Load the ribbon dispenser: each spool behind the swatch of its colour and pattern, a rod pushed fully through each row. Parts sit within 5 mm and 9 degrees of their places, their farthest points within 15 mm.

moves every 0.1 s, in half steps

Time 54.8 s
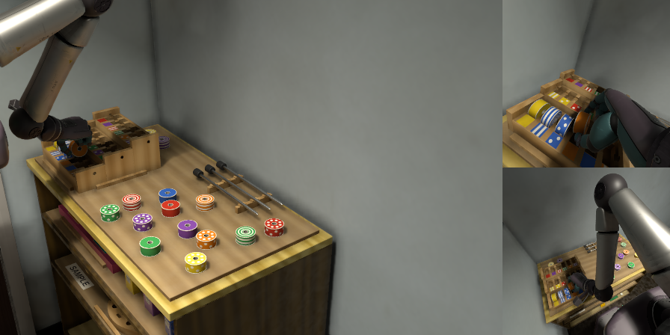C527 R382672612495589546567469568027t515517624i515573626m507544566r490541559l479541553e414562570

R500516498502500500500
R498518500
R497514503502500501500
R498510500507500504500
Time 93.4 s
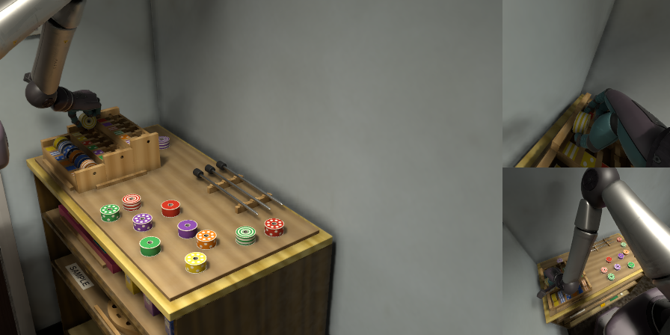C527 R381666646495589546566468568027t515517625i516573625m506544566r490542558l478541553e404554577

hold
R503508497
R503516497500500498500
R500516500t502506499i500495499
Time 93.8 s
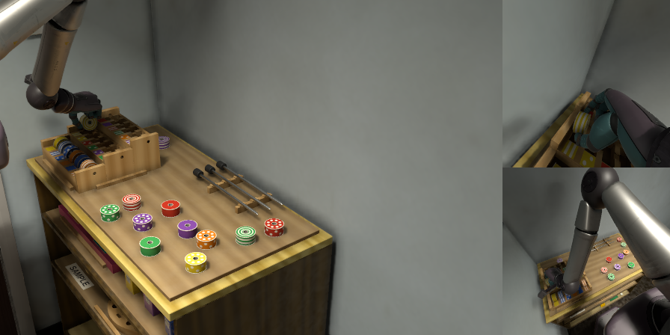C527 R381668646496589546566468568027t515517625i516573625m506544566r490542558l478541553e404555577

R497512503500500500500
R498510500505500505500
R503510495513500509500
R509510487523500517500t499506500
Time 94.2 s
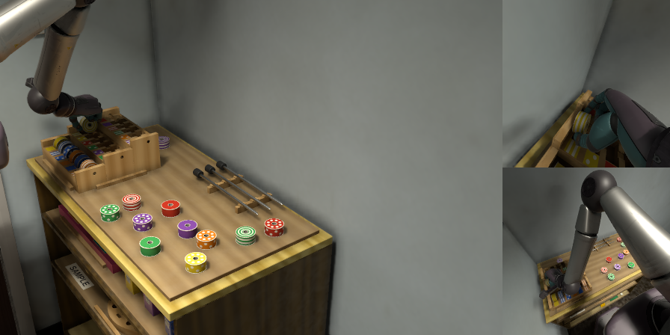C527 R381670646493587549567468567027t516517624i515574625m506544566r490542558l478541553e405558578

R511508485530500521500
R509504485526500520500
hold
hold
